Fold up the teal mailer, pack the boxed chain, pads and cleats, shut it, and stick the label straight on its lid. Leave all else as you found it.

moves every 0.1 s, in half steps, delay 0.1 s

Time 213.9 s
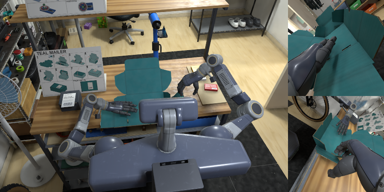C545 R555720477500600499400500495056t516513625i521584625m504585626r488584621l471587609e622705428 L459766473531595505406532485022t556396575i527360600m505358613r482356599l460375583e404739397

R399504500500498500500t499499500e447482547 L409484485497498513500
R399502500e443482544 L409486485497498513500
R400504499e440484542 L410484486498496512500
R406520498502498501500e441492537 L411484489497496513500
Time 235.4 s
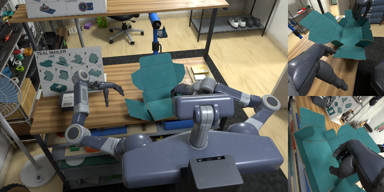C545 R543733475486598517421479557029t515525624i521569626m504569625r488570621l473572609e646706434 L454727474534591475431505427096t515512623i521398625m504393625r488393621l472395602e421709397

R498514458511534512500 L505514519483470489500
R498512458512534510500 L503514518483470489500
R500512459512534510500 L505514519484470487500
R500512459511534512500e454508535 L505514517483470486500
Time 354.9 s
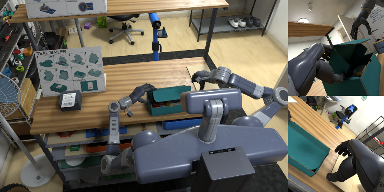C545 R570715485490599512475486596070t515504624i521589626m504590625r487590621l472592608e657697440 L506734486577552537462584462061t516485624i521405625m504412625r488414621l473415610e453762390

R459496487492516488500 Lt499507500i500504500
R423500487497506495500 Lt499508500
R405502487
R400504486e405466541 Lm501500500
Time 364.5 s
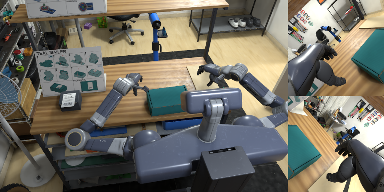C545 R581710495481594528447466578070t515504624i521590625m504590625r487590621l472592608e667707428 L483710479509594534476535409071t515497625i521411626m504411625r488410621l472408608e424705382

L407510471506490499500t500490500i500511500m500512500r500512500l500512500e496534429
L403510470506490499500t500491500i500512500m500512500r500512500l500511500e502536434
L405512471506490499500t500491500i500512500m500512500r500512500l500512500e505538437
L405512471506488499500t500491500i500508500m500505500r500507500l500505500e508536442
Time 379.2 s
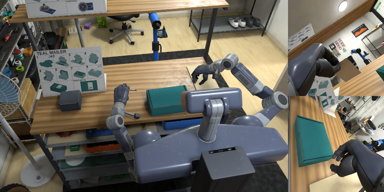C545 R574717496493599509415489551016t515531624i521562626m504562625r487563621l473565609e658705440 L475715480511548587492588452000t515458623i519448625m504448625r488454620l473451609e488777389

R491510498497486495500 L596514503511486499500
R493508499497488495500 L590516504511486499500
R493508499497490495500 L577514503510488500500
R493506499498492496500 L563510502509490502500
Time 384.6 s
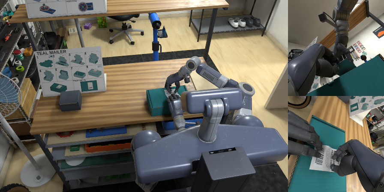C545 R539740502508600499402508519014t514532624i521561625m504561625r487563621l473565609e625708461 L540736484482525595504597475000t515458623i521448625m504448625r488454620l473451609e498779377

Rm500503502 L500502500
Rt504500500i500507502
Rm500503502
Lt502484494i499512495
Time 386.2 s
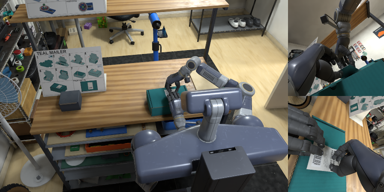C545 R539740501507600499402507518015t518531624i521560626m504561625r487563621l473565609e625708461 L540733483482526595504597475026t515478625i521437625m504437626r488436621l473434609e498779377

Rm500505502 L505496475t500493499
Rt498500500i500510502 L506494474t500491498
Rm500506502 L507496472t499490498
Rt498501500m500507502 L508496468t499489498
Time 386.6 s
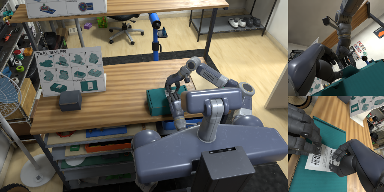C545 R539740501507600499402507518016t517530624i521562625m504561625r487563621l473565609e625708461 L540733480482525595504597475025t516477625i521437625m504437626r488436621l473434609e497780376

L507496472t500489498
Rt499501500 L504496483t500489497
Lt500497500
Ri500508502m499505502 Lt500503501
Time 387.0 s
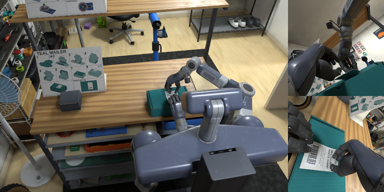C545 R539740501507600499402507518017t515531624i521563625m504563625r487563621l473565609e625708461 L541732475482525595504597475014t515466623i521437625m504437626r488436621l473434609e497780374

hold
Ri500507502m499504502
hold
Rm500504503 L499504502
hold
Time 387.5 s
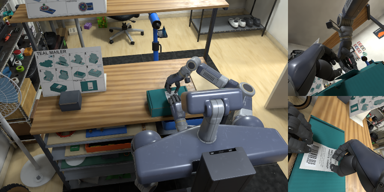C545 R539740501507600499402507518017t515531624i521563625m504563625r487563621l473565609e625708461 L541732476482525595504597475018t515469624i521437625m504437626r488436621l473434609e497780374

Ri500507502m500504503
hold
hold
R504502498m500504502 L459492490i500499500m500501499r499501501l500501500
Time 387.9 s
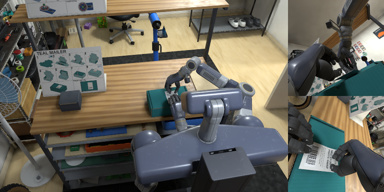C545 R539740501507600499402507518016t515531624i521562626m504562625r487563621l473565609e625708461 L541732476482525595504597475018t515470624i521437625m504437626r488436621l473434609e497780374

R506488489 L421478480t500496499i500501500m500502499
R507484459e521484494 L405472474t500499500m500501500
R511486429i500496499m500498499e534484489 L407470471t500496499r500501500
R515494425i500493498m500497498e537492486 L416476476497506500500t501492498i500503499m500502499
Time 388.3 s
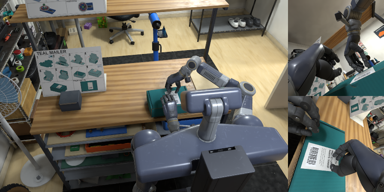C545 R540738498508600498402508519021t515531624i521569627m504566627r487563621l473565609e627707460 L527728473482526595504597474015t515468624i521437625m504438625r487437622l473435609e494779363

R514498432m500497498e531496487 L425484485490510502500t501489497i500505499m500503499e508490452
R509502448m500498499e522496489 L435490491487510503500t500502501i500499500m501500500e510496475
R503510471 L454498493489510501500t499507502i500498501m500498501e505502494
R500512487 L468498495492512501500m500498501
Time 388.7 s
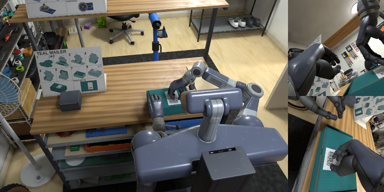C545 R543737483508600499402509519016t515531624i521563625m504563625r487563621l473565609e634706457 L511724470488532594501595468005t516460622i521441624m504440624r487437622l473435609e495776351

R499514492 L474502497490512502500
R501512493 L478500495489512501500
R502512494 L475500495489512501500
R501514496 L474500497487512503500
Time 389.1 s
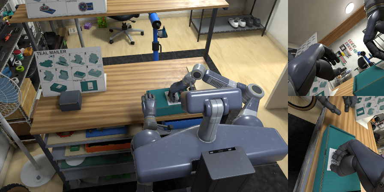C545 R543739481509600498402509519016t515531624i521563625m504562625r487563621l473565609e635708457 L504723469495538592497592461015t515468624i521438625m504438625r487437622l473435609e494776351

R500516497 L472500500487512503500
R500514500 L470500499487514503500
R500514516 L463498498483518502500
R498514532 L457496499479524504500
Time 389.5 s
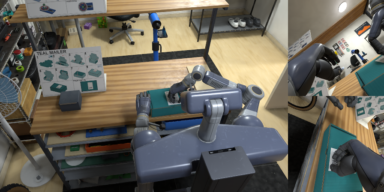C545 R543741481508600499402508519015t515531624i521561625m504561625r487563621l473565609e636709457 L498723469503547588492588453015t515468624i521438625m504438625r487437622l473435609e495778358

R496512546m500503501 L453496501478528505500
R494510552i500505502m500504502e476490511 L450496501478528505500e517468697
R494510552e476490511 L446496500475528505500e472448681
R494510549i500507503m500505503e474494510 L443496497475528505500e442436657
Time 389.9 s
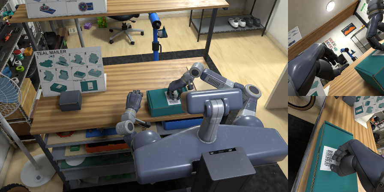C545 R541741489508600498402508518012t515531624i521558624m504559624r487563621l473565609e632709458 L488721469517560578479580443015t515468624i521438625m504438625r487437622l473435609e505777392

R494510549i500508503m499505503e473494511 L444496499475528505500e423434620
R494510549i500509503m499506503e471494510 L446496500474528507500e408438585
R497500536i500509502e475488508 L445496501474528507500e394446548
R502482520i500509502m500506502 L445496501475526505500e380458511
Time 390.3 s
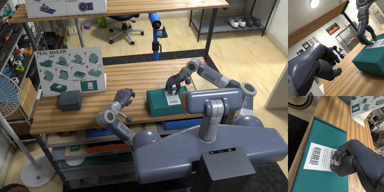C545 R540740499508600498402508518013t515531624i521559625m504561625r487563621l473565609e626708461 L476720468529574561463567436015t515468624i521438625m504438625r487437622l473435609e490764417

R515452507i500507501 L460498498482516503500e408474492
R536422501503504503500i500498499m500499499 L482500493e459488493
R558424495506514508500i500495499m500496499
R570446490508524512500i500495499m500496499
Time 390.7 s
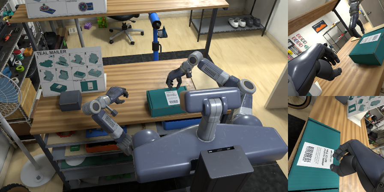C545 R543730503508600499402508520020t515531624i521567627m504566627r487563621l473565609e627702460 L467720468534582546453557433015t515468624i521438625m504438625r487437622l473435609e472759417

R571468488509530515500
R568476486510532516500e582502453
R567480485510534516500e579502448
R567478485510534516500e569506447
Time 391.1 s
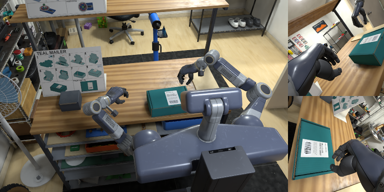C545 R558721501498600506408496540016t515531624i521562626m504562626r487563621l473565609e644702452 L468720468533582546453557433015t515468624i521438625m504438625r487437622l473435609e473759417

R567480485510532516500e564510444
R567480485510532516500
R567480485509532515500
R564480485509532515500
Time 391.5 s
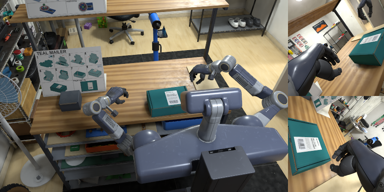C545 R574715498487598517425479563016t515531624i521562626m504562626r487563621l473565609e662706435 L468720468533582547453557433015t515468624i521438625m504438625r487437622l473435609e473759417

R564480485510532516500
R564480485510532516500e538510438
R546486488507522511500e524498455
R518496494502510504500e507492485 L501502498500502500500
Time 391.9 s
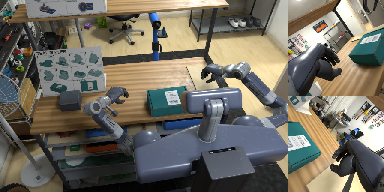C545 R586711495481595527443467576016t515531624i521562626m504562626r487563621l473565609e669709424 L468720468533582547453557433015t515468624i521438625m504438625r487437622l473435609e472759417

R501502498500502500500e497492503
L498504499500500500500
hold
hold
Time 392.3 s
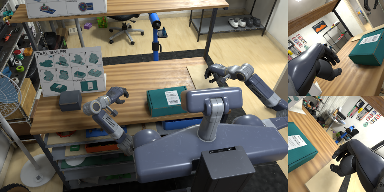C545 R588710495481594528447466578016t515531624i521562626m504562626r487563621l473565609e670709422 L468720468534582546453557433015t515468624i521438625m504438625r487437622l473435609e473759416

hold
hold
L501500496
hold
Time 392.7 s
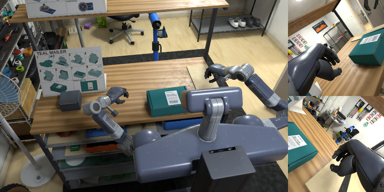C545 R588710495481594528447466578016t515531624i521562626m504562626r487563621l473565609e670709422 L468720468534582546453557433015t515468624i521438625m504438625r487437622l473435609e473759416

L501500496
hold
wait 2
L498500499
L498494499503500503500e487496507
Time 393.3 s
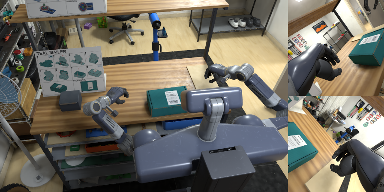C545 R588710495481594528447466578016t515531624i521562626m504562626r487563621l473565609e670709422 L468720468534582546453557433015t515468624i521438625m504438625r487437622l473435609e473759417

L500488500505498504500e481494505
R501500498 L500480503506496505500e479490504
L502470504511496509500e474486500
L503464505514496511500e470484496
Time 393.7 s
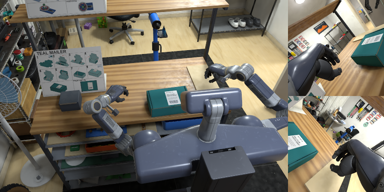C545 R588710495481594528447466578016t515531624i521562626m504562626r487563621l473565609e670709422 L468716469530581550452558435015t515468624i521438625m504438625r487437622l473435609e470758417

L506460505514496511500e464482494
L511458506516498513500e459480490
L516456505516498515500e452476486
L520456504516498515500e448474481
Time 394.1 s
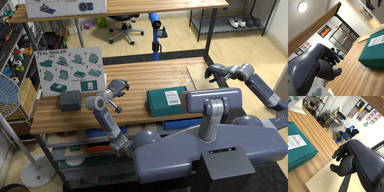C545 R588710495481594528447466578016t515531624i521562626m504562626r487563621l473565609e670709422 L470705471519577561446560440015t515468624i521438625m504438625r487437622l473435609e460755413

L526458503516500515500e446472477
L532466502515500517500e446470474
R500502497 L538476500513502516500e444468465
L542486498511506514500e442466458
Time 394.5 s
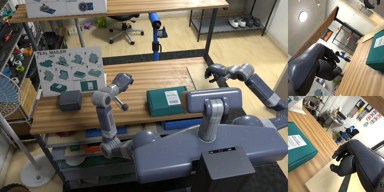C545 R588710495481594528447466578016t515531624i521562626m504562626r487563621l473565609e670709422 L477697472510572568439558447015t515468624i521438625m504438625r487437622l473435609e449749406

L544500497507506513500e443464453
L545514495504506511500e446462449
L545526493500508510500e450460444
L542540490495508506500e454458439
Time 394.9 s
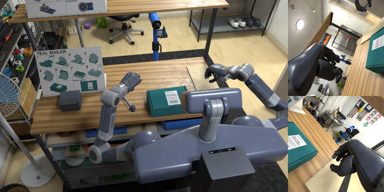C545 R588710495481594528447466578016t515531624i521562626m504562626r487563621l473565609e670710422 L485698472506571570432554451015t515468624i521438625m504438625r487437622l473435609e440744398

L539552488492508501500e459458433
L533560485488506498500e465458433
L526566480485504496500e471456435
L522570476482504493500e475456436
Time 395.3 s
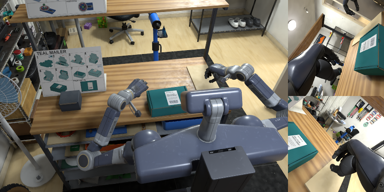C545 R588710495481594528447466578016t515531624i521562626m504562626r487563621l473565609e670709422 L493710469509576564429550451015t515468624i521438625m504438625r487437622l473435609e431736383

L517570473480502489500e481458438
L511568470480498486500e486460437
L507564469481496485500e491460441
L505560468481494485500e495462447
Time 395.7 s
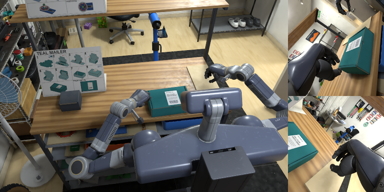C545 R588710495481594528447466578016t515531624i521562626m504562626r487563621l473565609e670709422 L497726462517584551434548442015t515468624i521438625m504438625r487437622l473435609e427726364

L504554470483494486500e498466455
L501546473486492486500e500468459
L500538474486492486500e501472464
L499532476487494487500e503476471
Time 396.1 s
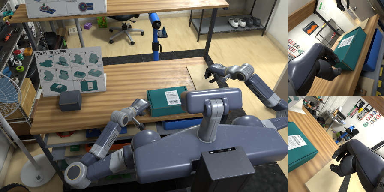C545 R588710495481594528447466578016t515531624i521562626m504562626r487563621l473565609e670709422 L498736457523587543442548434015t515468624i521438625m504438625r487437622l473435609e427722356

L500524482490494490500e502480478
L499518486492494494500e500484484
L500512490e499488494
L501506496498500499500e497492497
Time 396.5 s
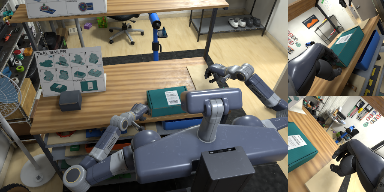C545 R588710495481594528447466578016t515531624i521562626m504562626r487563621l473565609e670709422 L498740453527588538448547428015t515468624i521438625m504438625r487437622l473435609e428718351

hold
L498502499
hold
hold
R497510487502496501500 L503502497
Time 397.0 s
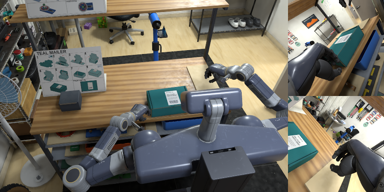C545 R588710495481594528447466578016t515531624i521562626m504562626r487563621l473565609e670709422 L498741453527588538448547428015t515468624i521438625m504438625r487437622l473435609e428718350

R493526474503492503500 L506504499501498498500
R490544458505488504500 L514512501501496498500
R487558446505482504500e507560459 L527520501501492498500
R484564441506480505500e506568448 L534522502503490500500
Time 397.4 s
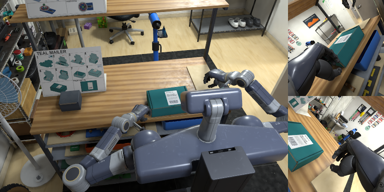C545 R586718487476593529441462571016t515531624i521562626m504562626r487563621l473565609e671720416 L501743453527588539451548427015t515468624i521438625m504438625r487437622l473435609e427717352

R484566441505480507500e499570445 L536520503503492500500
R485566439505478507500 L536520503503492500500
R482566439506478505500 L535522505503490500500
R477564443506482505500 L533522504504490498500
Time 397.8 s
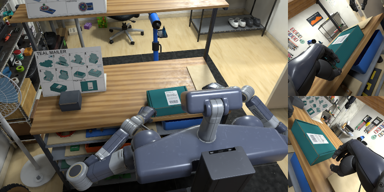C545 R582732474467590529432456559016t515531624i521562626m504562626r487563621l473565609e668738401 L509747455525587543456549425015t515468624i521438625m504438625r487437622l473435609e430731359

R471562450503488505500 L533524504503490500500
R459558459503498505500 L533522504503490500500
R446552471503506503500e473540483 L532522505503490500500
R438546481503512503500e465542502 L528520507503492500500
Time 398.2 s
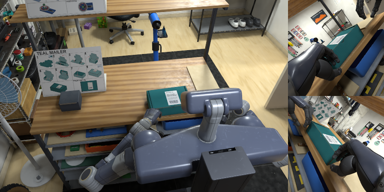C545 R572745465463588531432452556016t515531624i521562626m504562626r487563621l473565609e661751392 L516751456522586546463551423015t515468624i521438625m504438625r487437622l473435609e439749364

R436542484503516503500 L520516511
R441536490503516503500 L511512514500498500500
R449530502503512503500 L504506514
R463524511502508501500 L503504513
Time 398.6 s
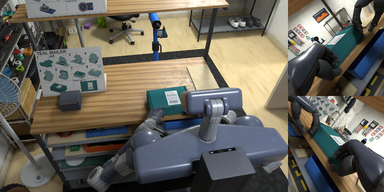C545 R559752464464586536440449561016t515531624i521562626m504562626r487563621l473565609e648764393 L519753459521586547464551422015t515468624i521438625m504438625r487437622l473435609e443755368

R478516518 L503506513
R490508515 L502504510
R498504509
R502504501
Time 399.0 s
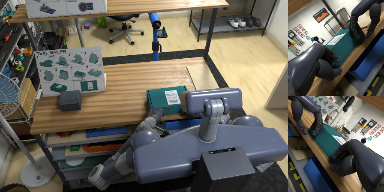C545 R556754467465586537441449562016t515531624i521562626m504562626r487562621l473564609e644766396 L519754462521586547464551422015t515468624i521438625m504438625r487438622l473435609e443755371

hold
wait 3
R503504497
hold
R501504498
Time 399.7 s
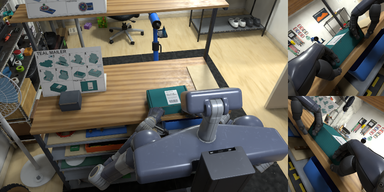C545 R556754468465586537441449562016t515531624i521562626m504562626r487562621l473565609e644766396 L519754462521586547464551422015t515468624i521438625m504438625r487438622l473435609e443755371

hold
hold
R499502520 L498504522
R496504543502502501500 L493504546
R494504562 L491504565
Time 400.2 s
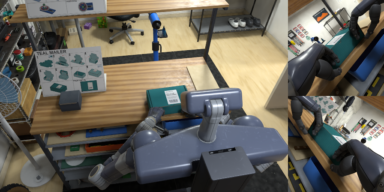C545 R556754469465586537441449562016t515531624i521562626m504562626r487562621l473564609e644766397 L519754463521586547464552422015t515468624i521438625m504438625r487438622l473435609e443755372

R493504572500502500500r500501501 L491504575501502498500e485476565
R492502576 L491502578r500499500e484468567
R492502576500502500500r500501500 L491500578
R492500576 L491500578502502501500
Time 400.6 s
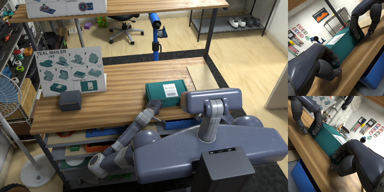C545 R554754485465586537441449563016t515531624i521562626m504562626r488562622l473564609e643764410 L517754479522586547464552422015t515468624i521438625m504438625r487438622l473435609e441751385

R491500575502502501500 L491502578
R491500575 L491502578
R492502576502502501500e496464559 L491502578501502498500
R492502576e495462557 L491502578
